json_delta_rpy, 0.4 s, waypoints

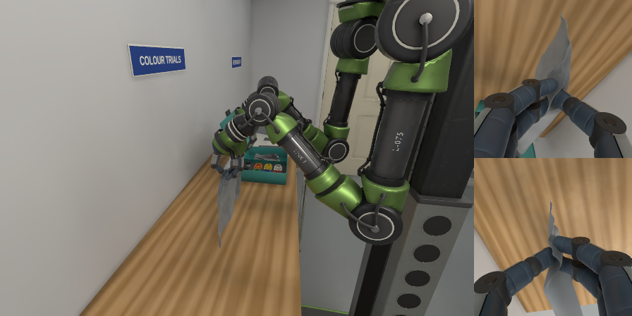R 440 -129 1171, 8 2 -100, -97 21 -8, 0, tips 0 -5 142, 12 8 145, -12 7 144. L 443 108 1178, 17 -34 -93, 95 31 6, 0, tips 0 5 146, 12 -4 147, -12 -3 148. Base. Camera 283 736 1494, 19 -90 -38, -98 -20 0

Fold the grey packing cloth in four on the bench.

{"right": {"position": {"x": -29.2, "y": -0.1, "z": -35.3}, "rotation": {"roll": 0.2, "pitch": -0.9, "yaw": 0.0}, "thumb": {"thumb_x": 0.0, "thumb_y": 12.5, "thumb_z": -6.3}, "index": {"index_x": 0.0, "index_y": -10.7, "index_z": -4.5}, "middle": {"middle_x": 0.0, "middle_y": -10.6, "middle_z": -4.8}}, "left": {"position": {"x": -29.6, "y": 0.6, "z": -28.2}, "rotation": {"roll": 0.3, "pitch": -0.5, "yaw": 0.0}, "thumb": {"thumb_x": 0.0, "thumb_y": -21.9, "thumb_z": -12.9}, "index": {"index_x": 0.0, "index_y": 16.9, "index_z": -8.7}, "middle": {"middle_x": 0.0, "middle_y": 19.2, "middle_z": -10.3}}, "base": {"forward": 0.0, "left": 0.1, "turn_left": 0.0}}
